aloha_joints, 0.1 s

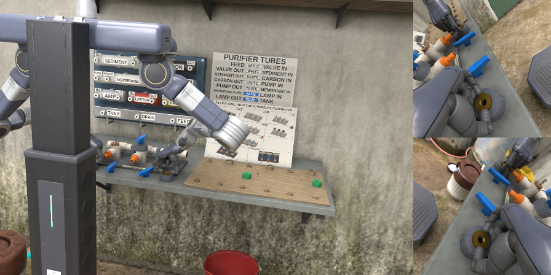R joints 77 53 -112 97 85 -60 -71, 348 -169 25, 0 0 -100, 2 100 0, 17, tips 17 23 107, 17 66 107, 6 45 65, -10 42 58, -22 41 52. L joints 84 37 -104 98 71 -74 -72, 345 158 25, 0 0 -100, -3 100 0, 17, tips 16 -23 107, 17 -66 108, 6 -45 65, -10 -42 57, -22 -41 53. Torso joints 642. Base. Camera -1054 -605 582, 95 19 -26, 21 -97 7
[1.465, 0.647, -1.815, 1.712, 1.233, -1.293, -1.252, 0.18, 0.016, -0.023, 0.107, 0.017, -0.066, 0.108, 0.006, -0.045, 0.065, -0.010, -0.042, 0.057, -0.022, -0.041, 0.053, 1.349, 0.917, -1.951, 1.689, 1.476, -1.048, -1.231, 0.18, 0.017, 0.023, 0.107, 0.017, 0.066, 0.107, 0.006, 0.045, 0.065, -0.010, 0.042, 0.058, -0.022, 0.041, 0.052, 0.642, 0.000, 0.000, 0.000]

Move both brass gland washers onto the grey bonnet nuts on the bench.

[1.496, 0.637, -1.831, 1.728, 1.209, -1.275, -1.209, 0.21, 0.016, -0.020, 0.107, 0.017, -0.068, 0.108, 0.006, -0.045, 0.065, -0.010, -0.042, 0.058, -0.021, -0.041, 0.053, 1.365, 0.927, -1.969, 1.707, 1.467, -1.016, -1.186, 0.21, 0.017, 0.020, 0.107, 0.017, 0.068, 0.107, 0.006, 0.045, 0.065, -0.010, 0.042, 0.057, -0.021, 0.041, 0.052, 0.642, 0.000, 0.000, 0.000]
